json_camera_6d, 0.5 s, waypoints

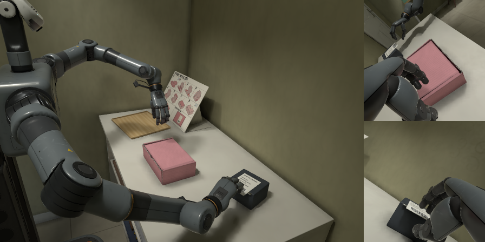R 162 251 877, 39 39 84, 54 -83 14, 32, tips 17 22 124, 26 71 124, 6 71 125, -15 71 121. L -123 -10 1222, -6 88 48, -45 -45 77, 50, tips 17 -14 124, 27 -80 125, 6 -80 125, -16 -80 121. Base. Camera 681, 3 -91 -42
{"right": {"position": [0.162, 0.251, 0.877], "rotation": [-0.749, -0.398, 0.529, 0.537, -0.832, 0.135], "gripper": 0.032, "thumb": [0.017, 0.022, 0.124], "index": [0.026, 0.071, 0.124], "middle": [0.006, 0.071, 0.125], "ring": [-0.015, 0.071, 0.121]}, "left": {"position": [-0.123, -0.010, 1.222], "rotation": [-0.890, 0.165, -0.424, -0.451, -0.451, 0.770], "gripper": 0.050, "thumb": [0.017, -0.014, 0.124], "index": [0.027, -0.080, 0.125], "middle": [0.006, -0.080, 0.125], "ring": [-0.016, -0.080, 0.121]}, "base": [0.000, 0.000, 0.000]}

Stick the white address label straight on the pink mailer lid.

{"right": {"position": [0.195, 0.243, 0.905], "rotation": [-0.744, -0.398, 0.537, 0.540, -0.831, 0.133], "gripper": 0.032, "thumb": [0.017, 0.024, 0.124], "index": [0.026, 0.070, 0.125], "middle": [0.006, 0.070, 0.125], "ring": [-0.015, 0.070, 0.121]}, "left": {"position": [-0.124, -0.010, 1.222], "rotation": [-0.890, 0.165, -0.425, -0.451, -0.450, 0.771], "gripper": 0.049, "thumb": [0.017, -0.014, 0.124], "index": [0.026, -0.080, 0.125], "middle": [0.006, -0.081, 0.125], "ring": [-0.016, -0.080, 0.121]}, "base": [0.000, 0.000, 0.000]}
